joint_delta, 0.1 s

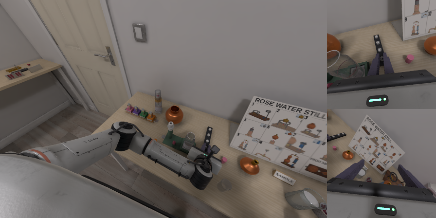R joints -26 34 76 132 -101 87 -43, 336 -514 1056, 83 1 -55, 28 -87 41, 128. L joints 51 3 -102 90 -4 -77 -86, 478 -105 772, 78 -19 -60, -23 -97 0, 14. Torso joints 371. Base. Head 20 46. Camera 146 27 1342, 66 23 -72, 33 -94 0

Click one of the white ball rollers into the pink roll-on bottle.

L502501502506503495498486 B500500500
